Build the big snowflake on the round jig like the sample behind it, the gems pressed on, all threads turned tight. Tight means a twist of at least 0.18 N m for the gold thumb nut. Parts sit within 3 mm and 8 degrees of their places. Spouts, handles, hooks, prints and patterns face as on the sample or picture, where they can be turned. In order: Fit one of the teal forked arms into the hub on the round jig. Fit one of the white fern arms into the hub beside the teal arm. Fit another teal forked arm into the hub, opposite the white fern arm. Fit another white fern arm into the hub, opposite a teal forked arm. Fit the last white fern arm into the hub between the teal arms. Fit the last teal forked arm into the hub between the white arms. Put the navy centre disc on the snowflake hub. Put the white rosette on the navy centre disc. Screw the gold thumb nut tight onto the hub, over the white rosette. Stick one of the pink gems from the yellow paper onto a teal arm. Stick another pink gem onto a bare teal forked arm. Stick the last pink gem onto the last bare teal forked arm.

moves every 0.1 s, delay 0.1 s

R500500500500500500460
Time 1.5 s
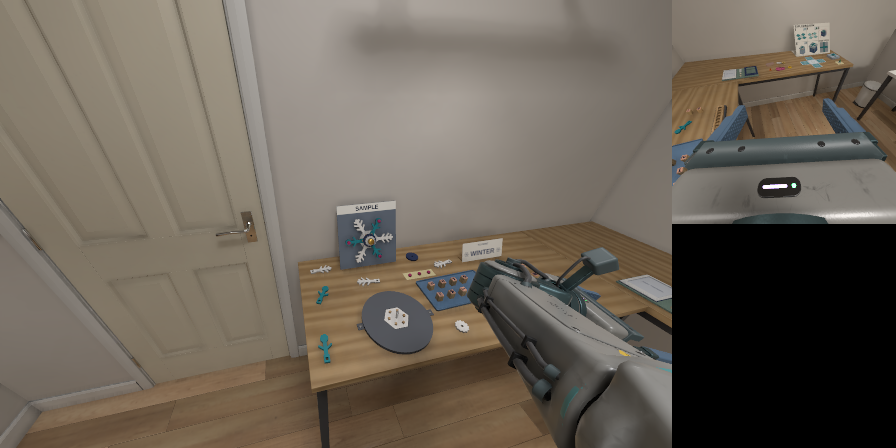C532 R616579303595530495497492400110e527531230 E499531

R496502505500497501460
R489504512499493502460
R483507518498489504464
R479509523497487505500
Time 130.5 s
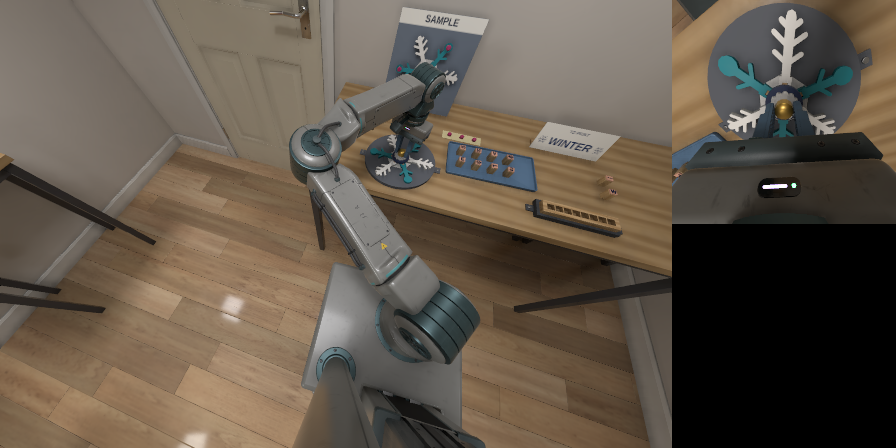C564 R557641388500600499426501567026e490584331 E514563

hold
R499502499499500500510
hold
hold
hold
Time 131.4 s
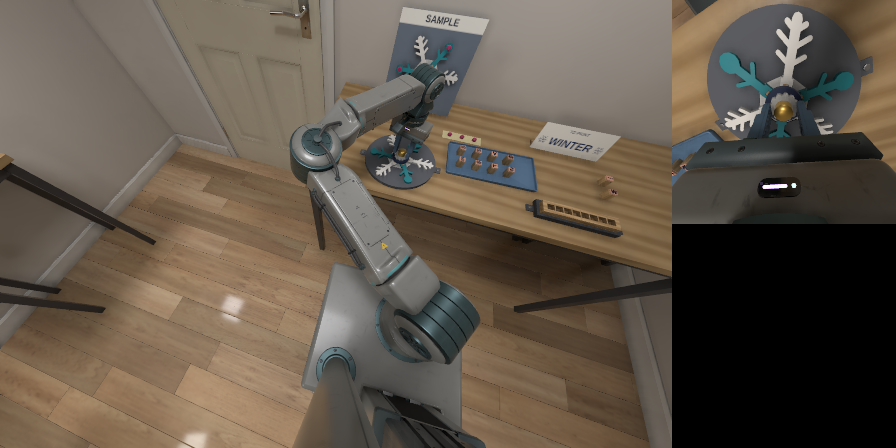C564 R557642388500600499414501551036e491582330 E514563

R500499500500449500500
R501499500500447501500e503487497
R500500500499446501500
R500500500499446500500
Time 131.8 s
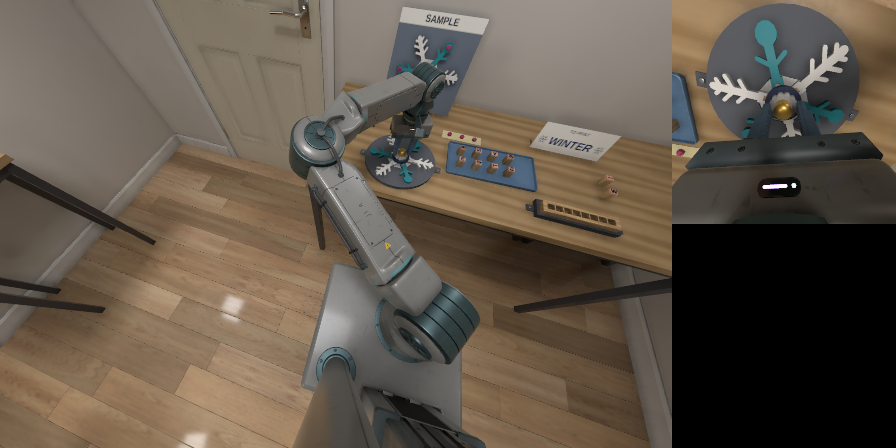C564 R557641388500600499402500480036e492577329 E514563

R500499500500447500500
R500500500500447500500e504488497
R501500500500447500500
R500500500500446500500
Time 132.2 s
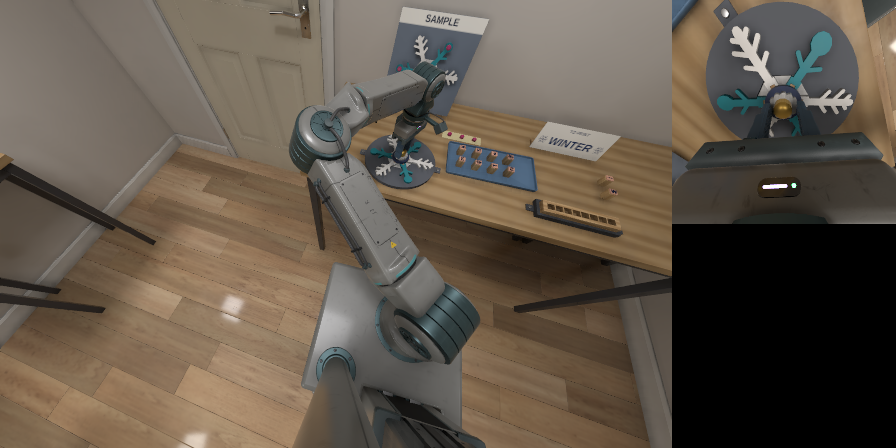C564 R557641388501600498443499418036e494571328 E514563

R501499500500446500500
R500500500499447500500e507486497
R500500500499447500500
R500500500500447500500
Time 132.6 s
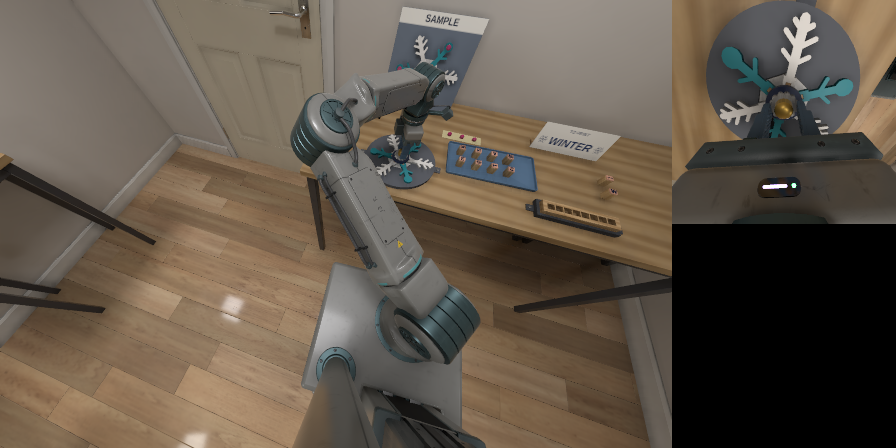C564 R557641388501600498517498401036e497564326 E514563

R500499500500447501500
R500500500500447501500e510485496
R500500500500446500500
R500500500500446500500
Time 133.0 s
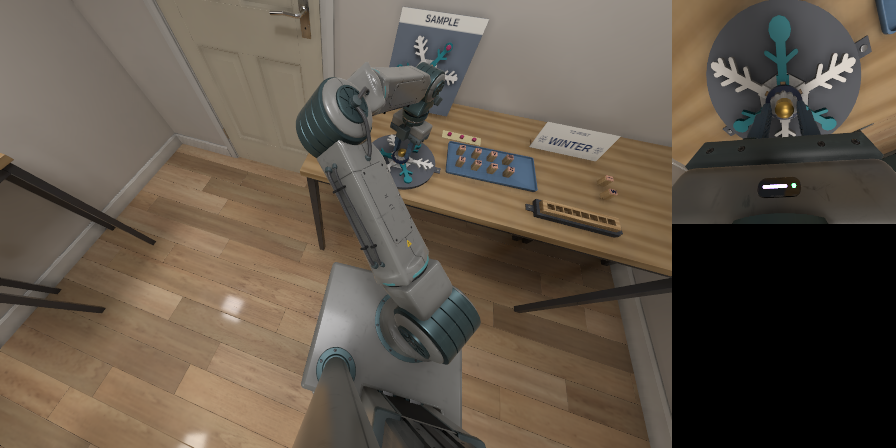C564 R556641388500600499574499433036e500558325 E514563

R500499500499447500500
R501500500499447500500
R500500500500450500500
R500500500500456501500e512489496
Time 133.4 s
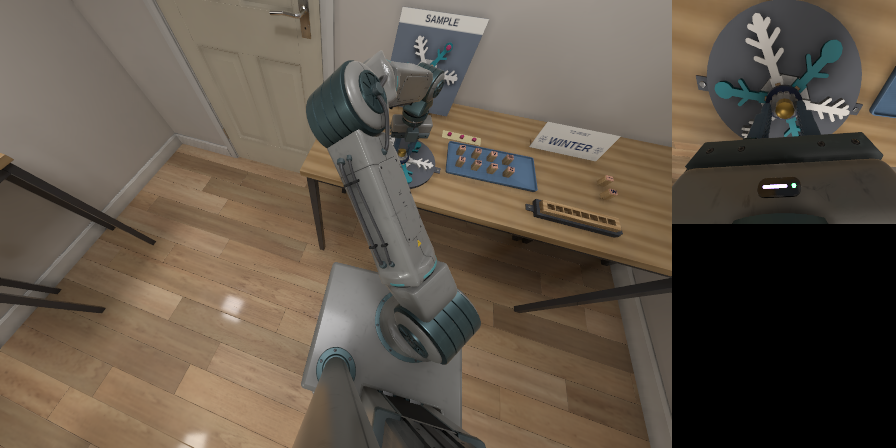C564 R557641388501600499599499513036e508550322 E514563

R500500500500469500500
R500500500500485500500
hold
hold
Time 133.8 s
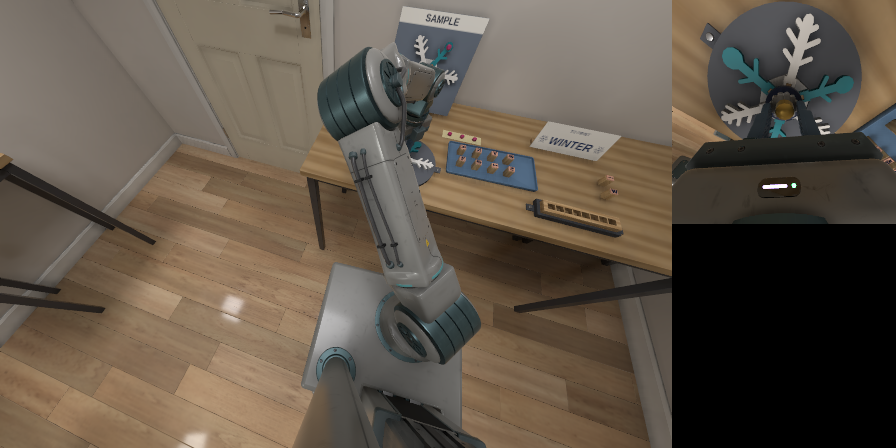C564 R556641388501600499588500548036e510548322 E514563

hold
R500500500500500500464
hold
hold
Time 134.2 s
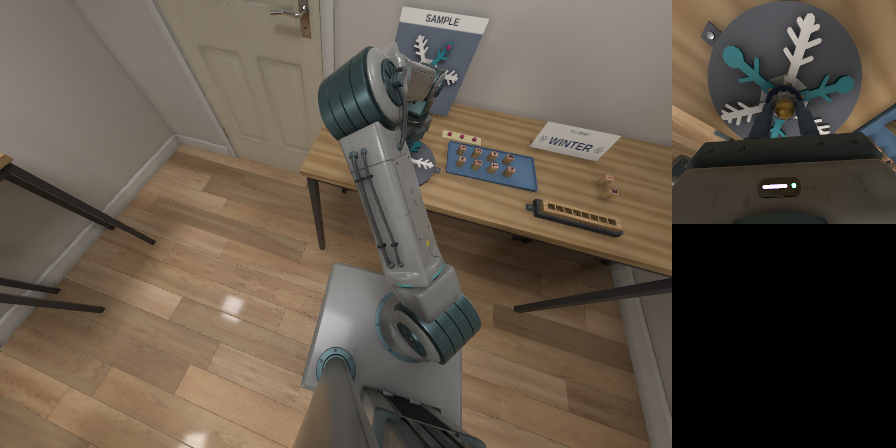C564 R557641388501600499588500548025e510548322 E514563

hold
R499501500500509500500
R500501500500524500500
R500502500500538500500
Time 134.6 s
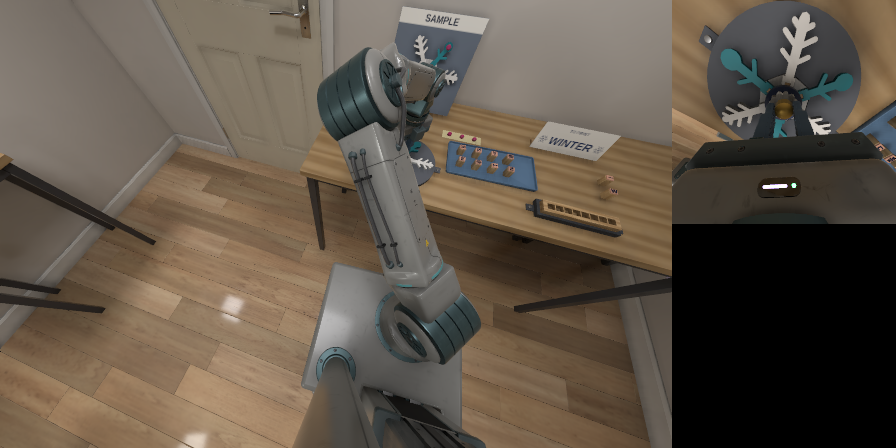C564 R557641388500600499594500535025e509549322 E514563

R500502499500548500500
R499503499500554499500
R499503499500556499500
R499503499500556499500e482521506
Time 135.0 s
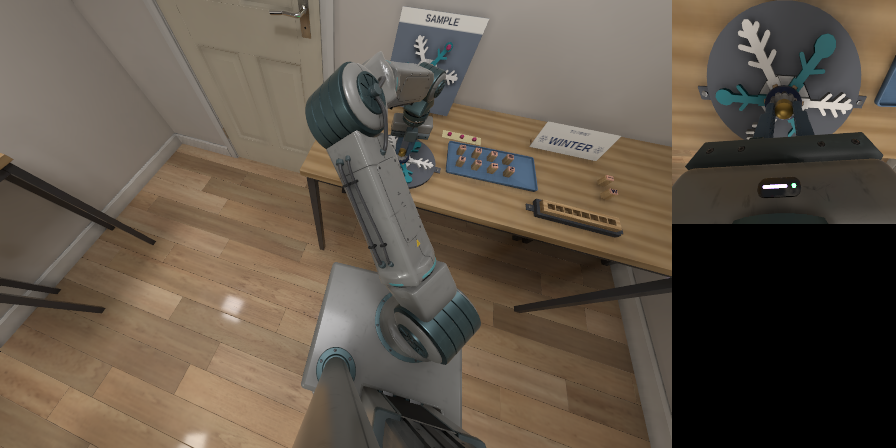C564 R557641388501600499593499463025e503555324 E514563

R499503499500556500500
R499503499500556500500
R499502499500556500500
R499502499500556499500e488521505
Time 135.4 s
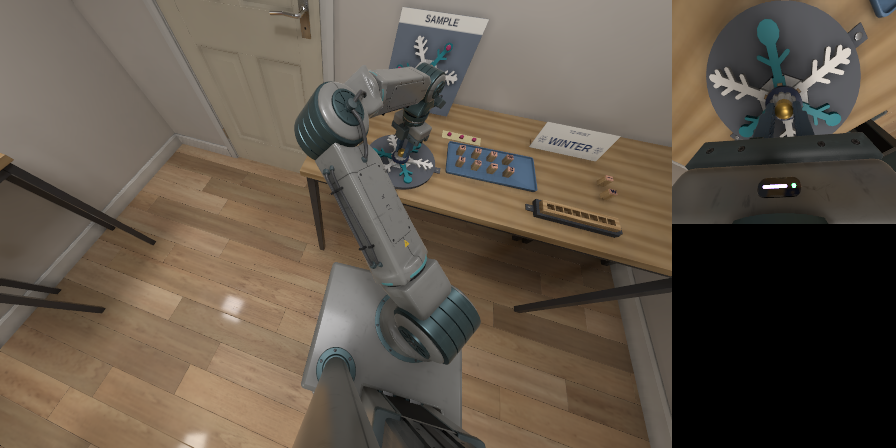C564 R557641388501600499548499412025e499561325 E514563

R499502499500556499500
R499502499500553500500
R499503499500546500500
R499502500500533500500
